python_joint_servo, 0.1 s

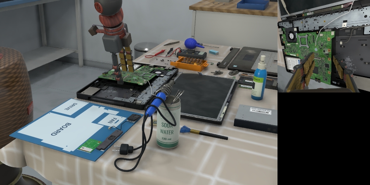R joints 10 4 46 98 42 34 -22, 534 18 55, 15 35 -92, -37 -85 -38, 57. Torso joints 93. Base. Camera 566 -1116 457, 2 92 -39, 100 -2 1
arm.servo_j([0.173, 0.066, 0.794, 1.719, 0.728, 0.595, -0.385])
arm.gripper.move(0.057)
torso.move(0.093)
base.move(0.000, 0.000, 0.000)

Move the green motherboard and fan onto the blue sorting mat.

arm.servo_j([0.210, 0.051, 0.830, 1.703, 0.822, 0.636, -0.495])
arm.gripper.move(0.056)
